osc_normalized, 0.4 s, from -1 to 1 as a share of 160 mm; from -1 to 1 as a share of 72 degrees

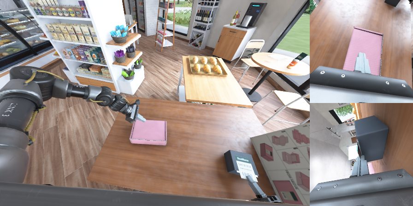R 232 -476 78, 96 27 -4, -4 -1 -100, 0. L 507 102 155, 0 -64 -77, -100 0 0, 0. Base. Camera 129 5 734, 68 4 -73, 6 -100 0

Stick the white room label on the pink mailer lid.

[-0.165, -0.046, 0.322, 0.002, 0.000, -0.001, 1.00, 0.000, 0.000, 0.000, 0.000, 0.000, 0.000, 1.00, 0.000, 0.000, 0.000]
